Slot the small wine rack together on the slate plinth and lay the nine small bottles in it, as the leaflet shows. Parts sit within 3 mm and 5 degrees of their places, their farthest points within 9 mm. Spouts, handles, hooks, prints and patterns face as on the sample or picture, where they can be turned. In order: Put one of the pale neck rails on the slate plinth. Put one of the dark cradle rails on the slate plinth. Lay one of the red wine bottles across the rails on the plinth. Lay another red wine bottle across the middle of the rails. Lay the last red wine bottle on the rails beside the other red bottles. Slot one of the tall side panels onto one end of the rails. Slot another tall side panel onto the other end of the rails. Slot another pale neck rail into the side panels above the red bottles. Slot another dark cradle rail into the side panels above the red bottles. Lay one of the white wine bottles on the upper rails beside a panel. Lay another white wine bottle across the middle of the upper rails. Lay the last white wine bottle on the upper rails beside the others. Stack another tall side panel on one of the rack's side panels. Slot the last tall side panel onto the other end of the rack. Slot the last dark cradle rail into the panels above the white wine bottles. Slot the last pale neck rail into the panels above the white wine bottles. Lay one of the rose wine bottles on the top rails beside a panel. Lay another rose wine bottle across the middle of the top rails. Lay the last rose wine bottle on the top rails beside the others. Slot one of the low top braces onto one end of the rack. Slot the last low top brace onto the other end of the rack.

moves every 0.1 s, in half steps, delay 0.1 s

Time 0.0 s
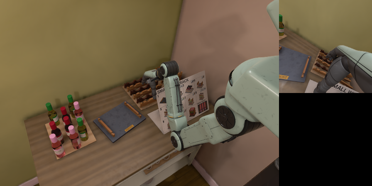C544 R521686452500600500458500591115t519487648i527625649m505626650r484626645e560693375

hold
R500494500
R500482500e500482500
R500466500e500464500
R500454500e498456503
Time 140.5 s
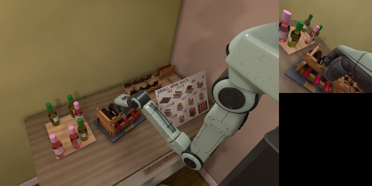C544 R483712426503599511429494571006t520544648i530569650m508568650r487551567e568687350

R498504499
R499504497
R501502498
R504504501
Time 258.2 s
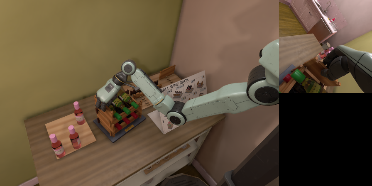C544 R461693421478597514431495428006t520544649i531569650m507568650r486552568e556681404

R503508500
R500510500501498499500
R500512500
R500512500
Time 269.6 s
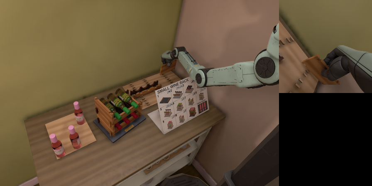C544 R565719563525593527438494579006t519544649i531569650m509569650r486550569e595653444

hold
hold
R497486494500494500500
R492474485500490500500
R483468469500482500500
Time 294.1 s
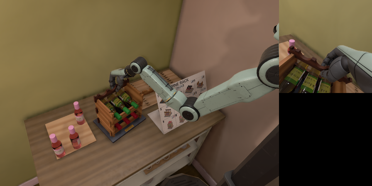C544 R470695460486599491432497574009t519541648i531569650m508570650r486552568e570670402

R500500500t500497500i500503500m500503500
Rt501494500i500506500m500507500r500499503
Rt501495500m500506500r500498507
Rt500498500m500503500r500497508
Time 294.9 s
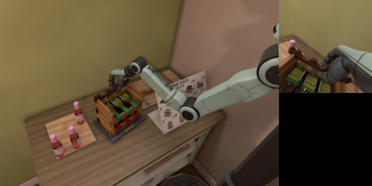C544 R470693460486599491432497574021t519536648i531576650m508576650r486548578e569670402

R501436510500500497500
R503444543497502494500r500500501
R507466577496506490500
R516496596496506490500
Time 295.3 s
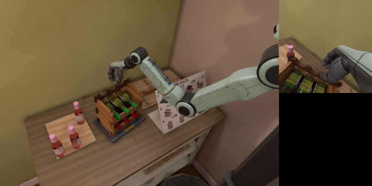C544 R471681464487599491433498574021t519536648i531576650m508576650r486548579e564665407

R526520598496504490500
R535536590498506491500
R541546582498506491500
R547554573498504491500
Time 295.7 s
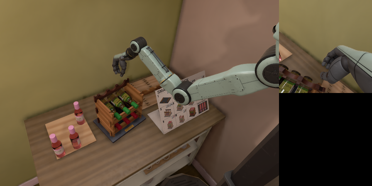C544 R476684485495599488436506577021t519536648i531576650m508576650r486548580e562658419

R551556569499504493500
R557560564500506494500
R560560561500506494500
R562562557499504493500
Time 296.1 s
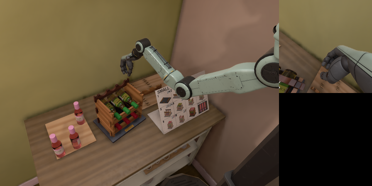C544 R488696500501599486440512579021t519536648i531576650m508576650r486548580e566656426

R565560555499504493500
R565560552500506494500
R565560552500504494500
R565558552500504494500
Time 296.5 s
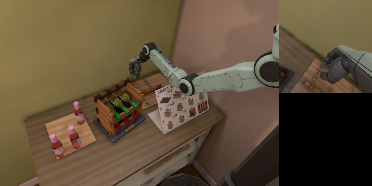C544 R502710513505599484443516581021t519536648i531576650m508576650r486548580e571655431

R564554550500504494500
R559550541502504496500
R548540532502504496500
R534528523
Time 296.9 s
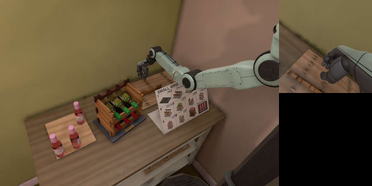C544 R517722524508598483446519582021t519536648i531576650m508576650r486548580e575653437

R522518515
R511508506
hold
R500500500
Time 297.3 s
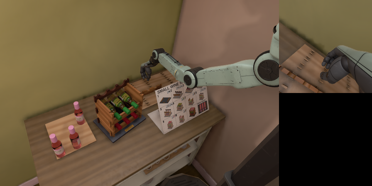C544 R522727527509598483447519583021t519536648i531576650m508576650r486548580e577651440

hold
hold
hold
B496500500
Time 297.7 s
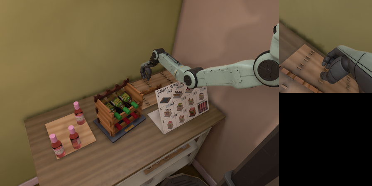C544 R522727527510598484447519583021t519536648i531576650m508576650r486548580e577651440

B485500500
B472500500
B464500499
B466500499
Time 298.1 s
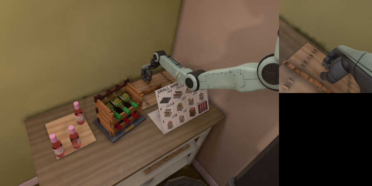C544 R524728520510598483447520583021t519536648i531576650m508576650r486548580e579651434

B476500499
hold
hold
hold
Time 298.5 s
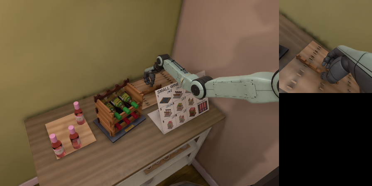C544 R528726510509598484447518583021t519536648i531576650m508576650r486548580e582651423

hold
hold
hold
R500498500
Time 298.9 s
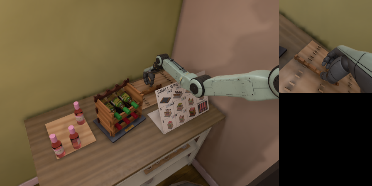C544 R527727511509598484447519583021t519536648i531576650m508576650r486548580e582651424

hold
hold
hold
hold
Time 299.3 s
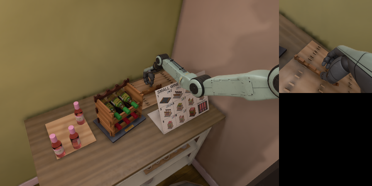C544 R527727512510598483447519583021t519536648i531576650m508576650r486548580e582651424

hold
hold
hold
hold
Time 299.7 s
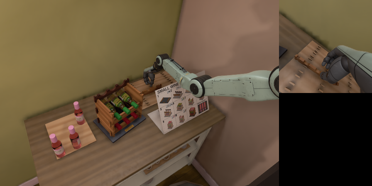C544 R527727512509598484447519583021t519536648i531576650m508576650r486548580e582651424

hold
hold
hold
R496504496504500499500
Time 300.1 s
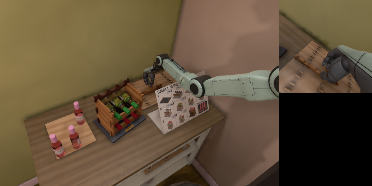C544 R527727512509598484447519583021t519536648i531576650m508576650r486548580e582651424

R492510491509500495500
R488516487512500492500
R488516487513500494500
R493520490510500496500
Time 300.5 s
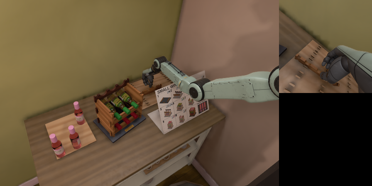C544 R525729510513599490448515584021t519536648i531576650m508576650r486548580e581654420

R497520497
R500512503
hold
hold
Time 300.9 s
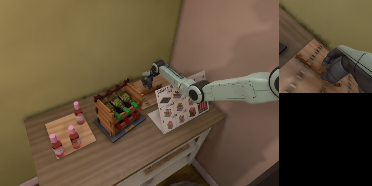C544 R525733509515599493448513584021t519536648i531576650m508576650r486548580e581655418

hold
R501500499
hold
hold
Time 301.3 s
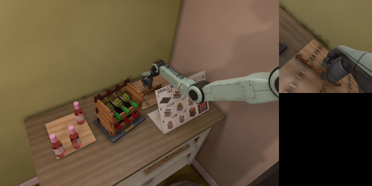C544 R525733509514599494448513584021t519536648i531576650m508576650r486548580e581656418

hold
R500514500
R500528500499500499500
R501532499
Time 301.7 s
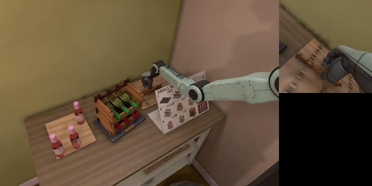C544 R525735509515599493448513584021t519536648i531576650m508576650r486548580e580655418

R500532500
R500532500
R500528500
R500524497
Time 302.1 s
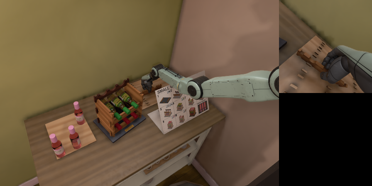C544 R525742510515599493448514584021t519536648i531576650m508576650r486548580e579652421

R500516500
R500506500
R500502500
hold
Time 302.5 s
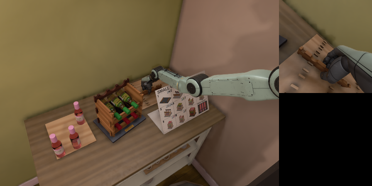C544 R525745509515599493448514584021t519536648i531576650m508576650r486548580e577649423

Rt500501500i500499500m500498500
Rt500504500i500496500m500495500
Rm500495500
Rt500504500i500495500m500495500
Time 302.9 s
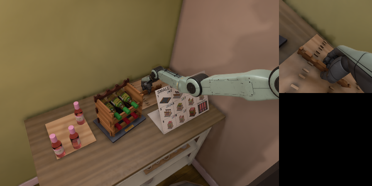C544 R525745509515599493448514584016t519538648i531574650m508573650r486548580e577649423

Rt500504500i500495500m500499500
Rt500504500i500495500
Rt500504500i499500500
Rt500502499i499498499m500497499r500500499
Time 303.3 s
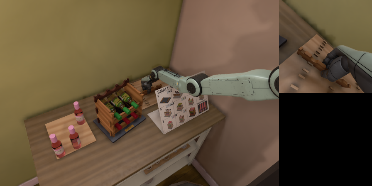C544 R525745509515599493448514584010t519542649i531570651m508572650r486548580e577649423

R501500499i499497499r500500497
R501496499t500503499i500495499m500495499r500500496
R501492499m500496499
R500488500i500497499r500501497
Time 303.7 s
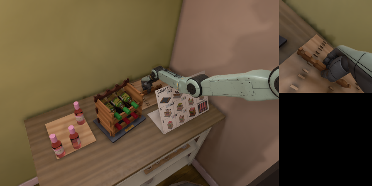C544 R525745509515599493448514584009t519542649i531570650m509570650r486548577e578650423

R500484500m499498499r500501497
R500484500t501504499
R500488500
hold
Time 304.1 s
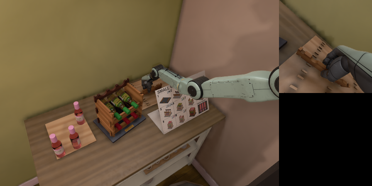C544 R525741509515599493448514584009t519541649i531569650m508570650r486549573e579652421

R500498500
hold
hold
R500488500t501507498i499497499m500497499
R500474500t501514495i499493497m500494497
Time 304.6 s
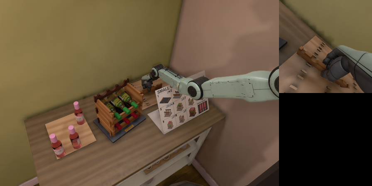C544 R525741509515599493448514584009t519541649i531569650m508570650r486549573e579652421

R500464500t502523492i498489496m500489495r500501498
R500460500t503524491i498487495m499488494r500501497
R500466500r500501497
R500474500r500501497
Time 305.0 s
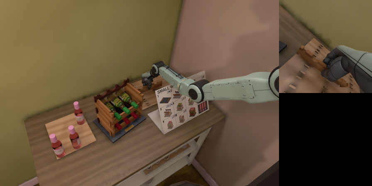C544 R525734509515599493448514584006t519544648i531569650m508570650r486550572e580655419

R500486500r500501497
R500496500m500488494
hold
hold
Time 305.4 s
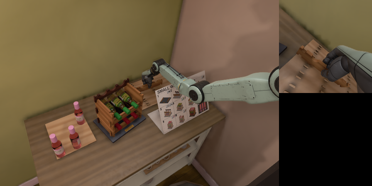C544 R525731509515599493448514584006t519544648i532569650m508569650r486551568e581656418

hold
R500482497
R500460494501500501500
R501438486500498503500
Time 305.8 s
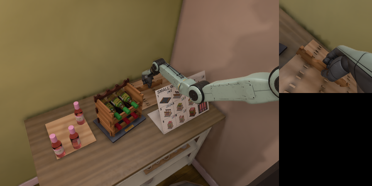C544 R525729509515599493448514584006t519544648i532568650m509569650r486551568e581656418

R503420476500496503500
R500406470500496503500
R498404464498496504500
R496404460498496504500
